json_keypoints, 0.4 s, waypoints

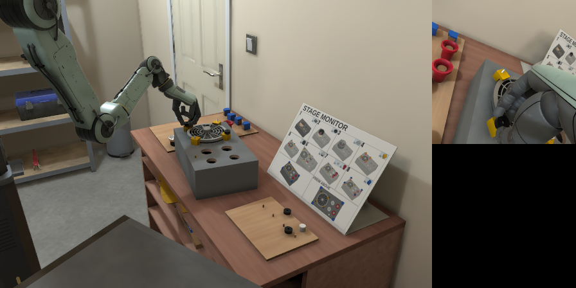R 597 182 162, 0 1 -100, 82 -57 0, 12, tips 13 41 147, 31 69 148, 8 74 149, -13 50 70. Base. Camera -69 -1046 747, 49 75 -45, 83 -56 -2
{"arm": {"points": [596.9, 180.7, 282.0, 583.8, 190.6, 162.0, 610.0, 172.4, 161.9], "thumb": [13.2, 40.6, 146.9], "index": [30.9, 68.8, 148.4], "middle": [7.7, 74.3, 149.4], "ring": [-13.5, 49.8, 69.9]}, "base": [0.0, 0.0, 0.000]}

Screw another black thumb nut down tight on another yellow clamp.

{"arm": {"points": [595.9, 179.2, 282.8, 592.1, 188.6, 162.9, 600.0, 170.3, 162.8], "thumb": [27.8, 67.3, 136.4], "index": [28.7, 59.4, 144.8], "middle": [7.0, 57.1, 141.7], "ring": [-13.5, 50.9, 67.7]}, "base": [0.1, 0.0, -0.001]}
